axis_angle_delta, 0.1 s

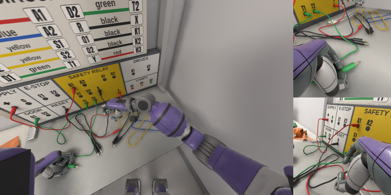R 363 189 916, -21 51 -84, 46 80 37, 11, tips 17 28 107, 17 66 108, 6 43 74, -10 40 66. L 167 346 817, -12 -50 -86, -97 24 -1, 0, tips 18 -36 106, 19 -56 108, 6 -43 66, -11 -41 61. Base. Head 0 52. Camera 137 0 1362, 62 0 -79, 0 -100 0

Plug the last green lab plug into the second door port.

right position: 0.0 0.0 0.0; index: 0.0 0.0 0.0; middle: 0.0 0.0 0.0; ring: 0.0 0.0 0.0
left position: -0.2 0.0 -0.2; rotation: -0.65 0.75 0.15 0.5; thumb: 0.1 -0.6 -0.4; index: 0.1 0.4 -0.5; middle: 0.0 0.0 0.2; ring: 0.1 0.0 0.3
base: 0.0 0.0 0.0
